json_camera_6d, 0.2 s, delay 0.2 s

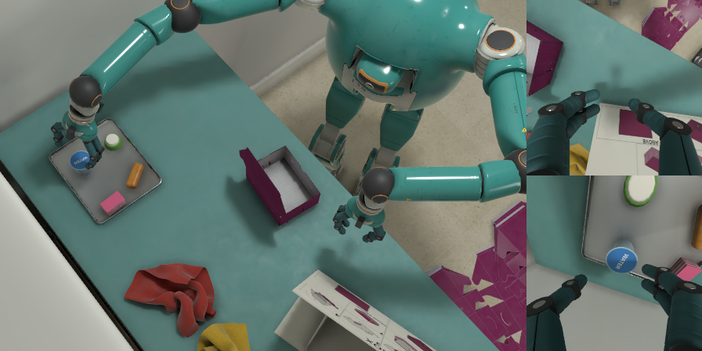R -473 -60 1684, -32 54 78, 85 52 -1, 77, tips 0 -48 146, 12 46 147, -12 47 147. L 219 134 1590, -9 49 87, 88 45 -17, 40, tips 0 29 145, 12 -28 147, -12 -28 146. Base. Camera 1624, 4 -42 -91
{"right": {"position": [-0.473, -0.060, 1.684], "rotation": [0.414, -0.657, 0.630, 0.852, 0.523, -0.014], "gripper": 0.077, "thumb": [0.000, -0.048, 0.146], "index": [0.012, 0.046, 0.147], "middle": [-0.012, 0.047, 0.147]}, "left": {"position": [0.219, 0.134, 1.590], "rotation": [0.476, -0.746, 0.466, 0.875, 0.453, -0.168], "gripper": 0.040, "thumb": [0.000, 0.029, 0.145], "index": [0.012, -0.028, 0.147], "middle": [-0.012, -0.028, 0.146]}, "base": [0.000, 0.000, 0.000]}

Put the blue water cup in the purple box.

{"right": {"position": [-0.468, -0.049, 1.711], "rotation": [0.415, -0.657, 0.629, 0.852, 0.524, -0.015], "gripper": 0.077, "thumb": [0.000, -0.048, 0.146], "index": [0.012, 0.047, 0.147], "middle": [-0.012, 0.046, 0.147]}, "left": {"position": [0.219, 0.134, 1.590], "rotation": [0.476, -0.746, 0.466, 0.875, 0.453, -0.169], "gripper": 0.040, "thumb": [0.000, 0.029, 0.146], "index": [0.012, -0.028, 0.147], "middle": [-0.012, -0.028, 0.147]}, "base": [0.000, 0.000, 0.000]}
